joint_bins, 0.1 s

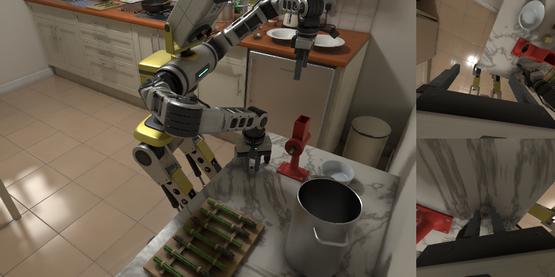R joints 112 44 -123 120 -84 65 -49, 373 -163 836, 0 5 -100, -88 -48 -3, 23. L joints 131 24 -106 81 -54 98 -126, 445 107 1104, 0 0 -100, 0 -100 0, 110. Torso joints 327. Base. Camera 586 -954 1539, -35 73 -58, 91 42 -1

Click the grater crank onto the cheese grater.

128 140 131 129 132 121 145 0 128 128 128 128 128 128 128 255 128 128 128 128
